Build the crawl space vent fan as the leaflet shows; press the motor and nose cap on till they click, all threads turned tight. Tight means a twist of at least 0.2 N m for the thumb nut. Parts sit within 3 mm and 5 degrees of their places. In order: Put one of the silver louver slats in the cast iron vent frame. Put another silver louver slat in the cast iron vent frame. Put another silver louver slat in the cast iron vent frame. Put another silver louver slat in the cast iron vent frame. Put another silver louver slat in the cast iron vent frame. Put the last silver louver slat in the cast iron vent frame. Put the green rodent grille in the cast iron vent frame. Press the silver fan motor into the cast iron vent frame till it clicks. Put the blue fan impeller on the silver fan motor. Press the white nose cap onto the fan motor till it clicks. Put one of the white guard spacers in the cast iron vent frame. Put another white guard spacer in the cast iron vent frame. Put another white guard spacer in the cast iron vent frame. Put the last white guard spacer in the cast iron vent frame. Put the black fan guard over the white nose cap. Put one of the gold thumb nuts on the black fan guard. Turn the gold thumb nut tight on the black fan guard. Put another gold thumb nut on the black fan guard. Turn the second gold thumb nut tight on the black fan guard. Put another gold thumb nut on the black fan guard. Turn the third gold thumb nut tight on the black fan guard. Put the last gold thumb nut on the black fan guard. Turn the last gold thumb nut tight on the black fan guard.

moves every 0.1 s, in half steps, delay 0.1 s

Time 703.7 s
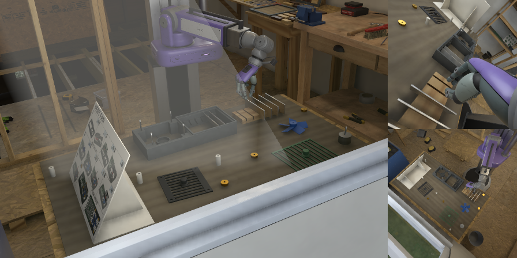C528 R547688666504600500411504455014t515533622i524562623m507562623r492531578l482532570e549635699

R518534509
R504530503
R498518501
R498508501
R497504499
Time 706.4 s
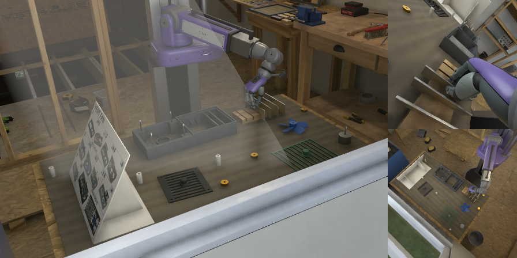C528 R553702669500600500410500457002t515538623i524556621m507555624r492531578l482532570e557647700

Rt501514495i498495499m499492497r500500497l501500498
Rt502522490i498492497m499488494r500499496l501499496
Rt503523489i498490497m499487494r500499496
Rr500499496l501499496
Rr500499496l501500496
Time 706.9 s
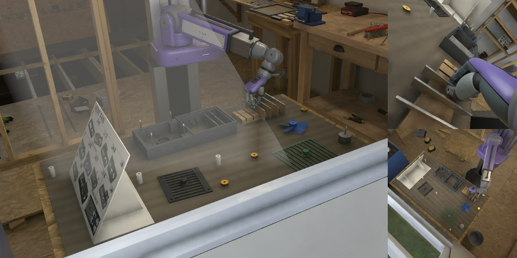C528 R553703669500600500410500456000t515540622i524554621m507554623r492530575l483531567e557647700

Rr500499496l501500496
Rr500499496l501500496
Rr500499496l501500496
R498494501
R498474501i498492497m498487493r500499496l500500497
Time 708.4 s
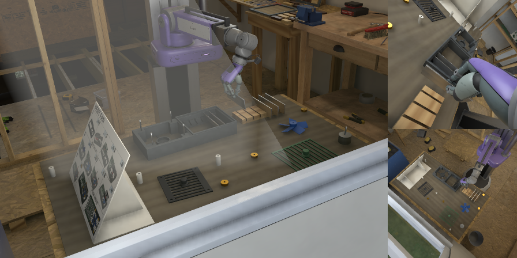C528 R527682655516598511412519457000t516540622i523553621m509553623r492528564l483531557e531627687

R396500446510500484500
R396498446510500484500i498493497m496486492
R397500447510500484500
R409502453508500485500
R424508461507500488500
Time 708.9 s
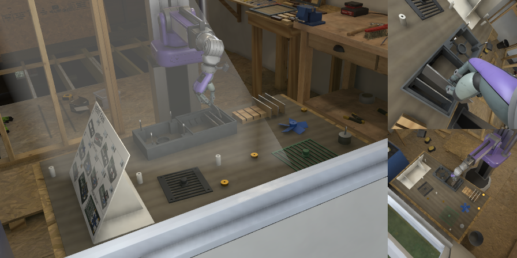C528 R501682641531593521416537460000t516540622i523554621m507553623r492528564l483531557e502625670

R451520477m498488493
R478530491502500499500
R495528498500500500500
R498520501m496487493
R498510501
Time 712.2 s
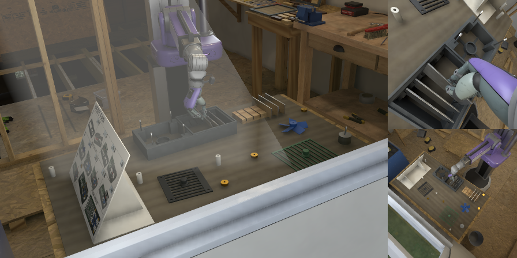C528 R494696638541589519423545454000t516540622i524554621m508552623r492528564l483531557e488636669

R498498501499496498500
R500500500
R501502502
R501504502
R502508504
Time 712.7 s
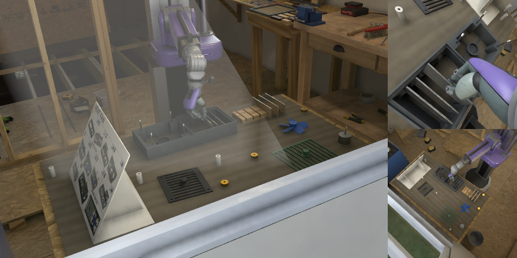C528 R494697638542589520426546451000t516540622i524554621m508552623r492528564l483531557e487637670

R504510503
R504508503
R502508504
R502508504
R504508503
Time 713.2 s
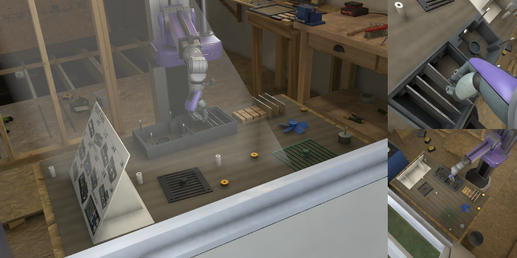C528 R495700639542589520426546451000t516540622i524554621m508552623r492528564l483531557e488639670

R504508503
R502508504
R502508504
R504508503
R504508503t500522490m497487493
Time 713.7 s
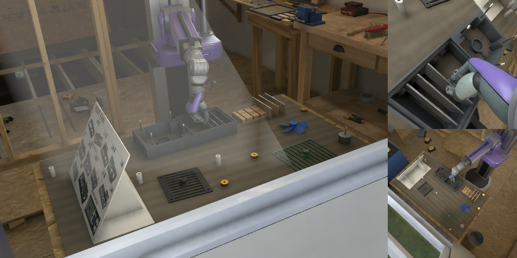C528 R497702639542589520426546451000t516540622i524554621m508552623r492528564l483531557e489641671

R501506502
hold
hold
Rt500518492i499495498m497489493
Rt500507497i500498499m499496498r500500499
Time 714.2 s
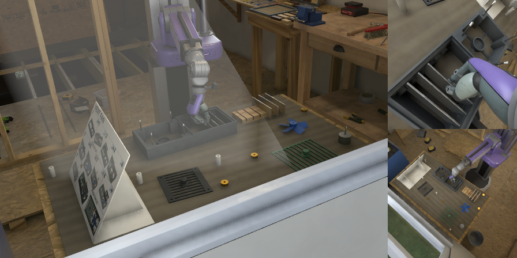C528 R497704640542589520426546451000t516539622i524554621m508552623r492528564l483531557e490643671

R498496501t500499500i500501500m500501500r500500501l500500501
R497494499r499500500l500500499
R495490498m500501500r500500499l501500500
R490482498t500500499i500501500r500500499l501500500
R485470496t500498500i500503501m500503500l500500501
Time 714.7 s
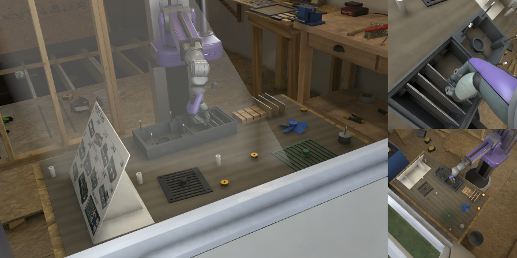C528 R497703639542589520426546451002t516537623i524556621m509554623r492528565l483531556e489642671

R481460493t499494499i500507501m500507499r500500503l500499503
R492450497m499508500r499501506l499500505
R510448506499500503500t499497500l500501510
R545458525495502509500i500501500m498503500r499503507l500501506
R578474542494502514500t500501500r500502505
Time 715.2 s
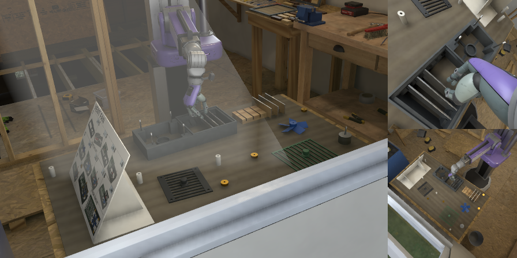C528 R495692639541589519425545451015t515532622i524562623m508562623r492529570l482531561e488633671

R600486552493504517500t500501500m499500500r500502504l500500505
R607494555493506519500r500501503
R607498557493504519500l500501505
R607500557492504520500r500500502
R607500557492506520500l500501502
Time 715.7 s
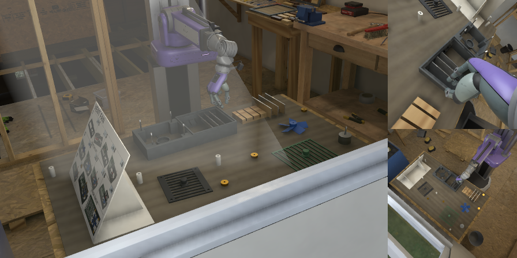C528 R520688652526596511417528451014t515533622i524562623m507562623r492531577l482531568e516631685

R607498555493506519500
R607498555495504518500
R606500553495504518500
R597502549495504518500
R582506541496504515500
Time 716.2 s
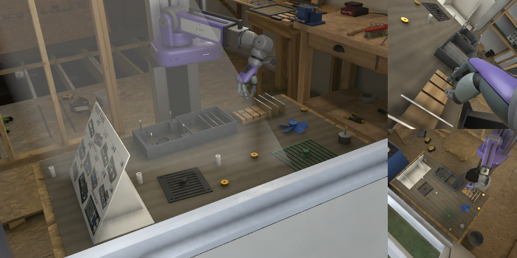C528 R549688667508600502411508454014t515533622i524562623m507562623r492531578l482532570e549634699

R551520527
R521534512501500502500
R504530505
R500518500
R497510499
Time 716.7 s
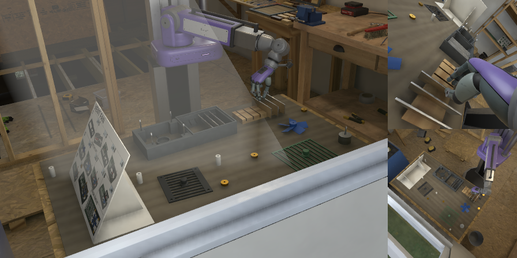C528 R561694674500600500410500456014t515533622i524562623m507562623r492531578l482532570e564641704

R497504499500500500500
hold
hold
hold
R497508499
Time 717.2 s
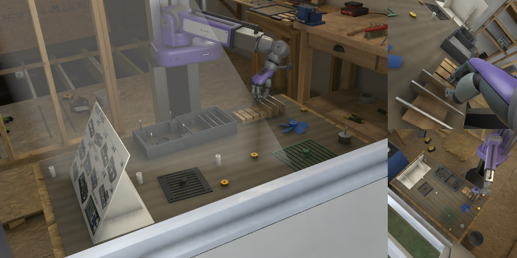C528 R561696674500600500410500456014t515533622i524562623m507562623r492531578l482532570e564642704

R497518499500502500500
R499522498
R499522498
R497518499
R498514501
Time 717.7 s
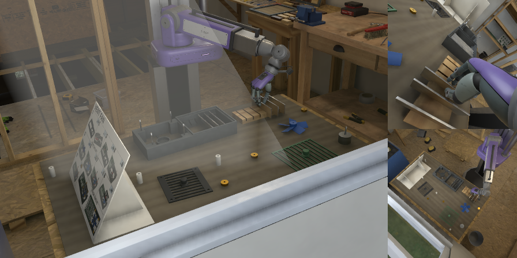C528 R561701673500600500410500456014t515533622i524562623m507562623r492531578l482532570e564646703

hold
hold
Rt500502500m500498500
Rt500505500i500497500m500495500
hold
Rt500504500m500495500
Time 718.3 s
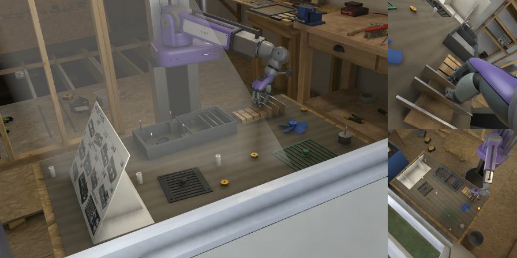C528 R561703673500600500410500456011t515535622i524562623m507560623r492531578l482532570e565647703

Rt500504500i500497499m500495500
Rt500504500i500495499m500495500
Rt500504500i500496499m500497500
Rt500499500i500501501m500500499
Ri499500500
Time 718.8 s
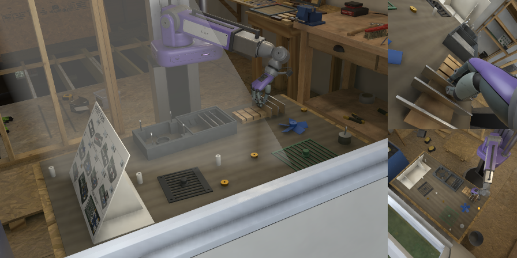C528 R561702673500600500410500456002t515539623i524556621m507555624r492531578l482532570e564647703

Rt500506497i499497499m499495498
Rt501515494i499492498m499491497r500499496l501500498
Rt502523490i498489496m499487495l501499496
Rt503524489i498490496m499487494r500499496l502499496
Rr500499496l502499496
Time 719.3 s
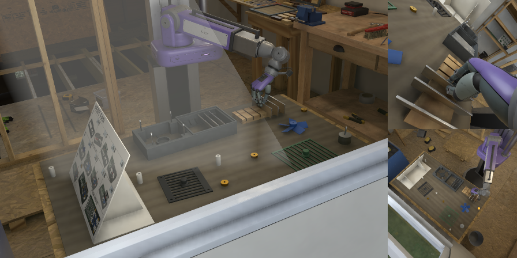C528 R561703673500600500410500456000t515540622i524554621m507554623r492531576l482532568e564648703

Rm497487493r500499496l501500496
Rr500499496l501499496
Rt503522489r500499496l501499496
R497494499r500499496l501500496
R498474501
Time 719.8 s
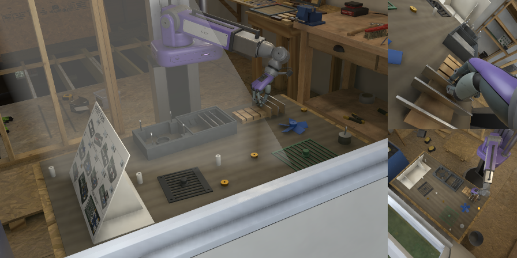C528 R561703673500600500410500456000t515540622i524554621m502554623r492529571l484530561e564648703

R497448499r500499496
R492422497501502497500m503486493r500499496l500500498
R483408493
R457428481504500494500t502522489i497489496m503488493r500500497
R430458465506498490500
